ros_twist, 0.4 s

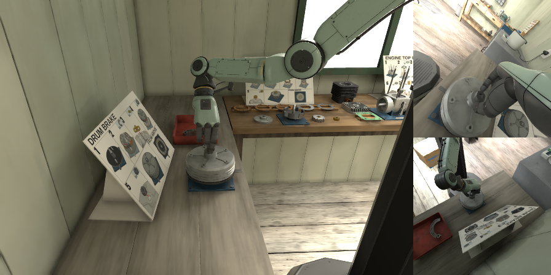R 487 -329 135, 1 0 -100, 23 97 0, 20, tips 19 28 149, 20 84 150, 8 52 90, -13 48 80. Camera 729 441 575, -25 -85 -45, -96 29 0

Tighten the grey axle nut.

twist: {linear: {x: 0.001, y: 0.001, z: 0.001}, angular: {x: 0.01, y: 0.00, z: 1.30}}
gripper: {position: 0.020}
thumb: {thumb_x: 0.000, thumb_y: 0.000, thumb_z: 0.000}
index: {index_x: 0.000, index_y: 0.000, index_z: 0.000}
middle: {middle_x: 0.000, middle_y: 0.000, middle_z: 0.000}
ring: {ring_x: 0.000, ring_y: 0.000, ring_z: 0.000}
